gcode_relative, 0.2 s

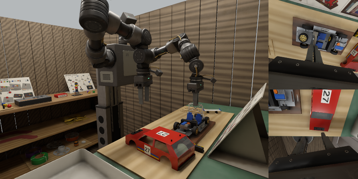R 398 -283 1045, 0 0 -100, 13 -99 0, 54. L 571 -17 991, 0 2 -100, -11 -99 -2, 4. Base. Camera 787 -906 1215, -57 80 -16, 82 58 -3

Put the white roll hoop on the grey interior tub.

T2 G91 G1 X-0.5 Y0.2 Z-12.8 A0.0 B0.0 C0.0 S0.1
